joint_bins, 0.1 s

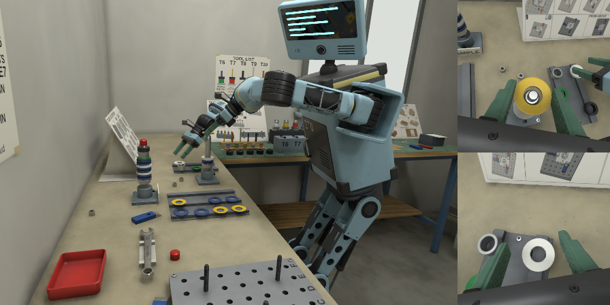R joints 107 41 -114 80 76 -22 -157, 672 -228 65, 62 35 -70, 49 -87 0, 67. L joints 120 15 -101 105 54 -72 -93, 545 -27 220, 69 -16 -70, -23 -97 0, 48. Torso joints 473. Base. Camera 619 1209 463, -13 -96 -26, -99 12 4

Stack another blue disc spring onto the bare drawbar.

128 128 128 128 128 128 128 156 127 127 127 128 127 128 129 82 128 128 128 128
